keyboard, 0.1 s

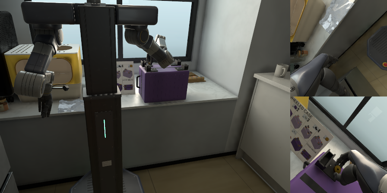R 55 428 1642, -3 100 -1, -40 -1 91, 18, tips 14 30 124, 24 64 125, 5 64 125, -10 43 56, -22 42 51. L -548 579 983, -13 86 -49, 28 -44 -85, 96, tips 15 12 123, 21 -106 124, 4 -106 125, -13 -107 122, -28 -104 102. Base. Camera 1392, 1 41 91, 100 -3 0

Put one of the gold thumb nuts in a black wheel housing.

R> e6 x14
